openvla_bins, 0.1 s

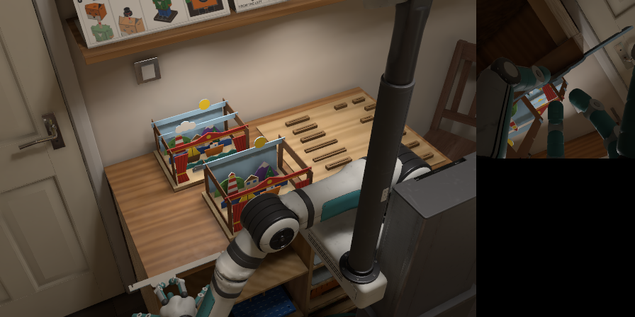R -197 377 1407, -38 -35 86, -15 -89 -43, 30, tips 0 -23 146, 111 -36 131, 14 19 146, -14 19 147, -110 -36 132. Base. Camera 1213, -3 -75 -66

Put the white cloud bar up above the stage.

127 128 130 128 128 128 48 128 128 128 128 128 128 128 128 128 128 128 128 128 128 128 128 128 128
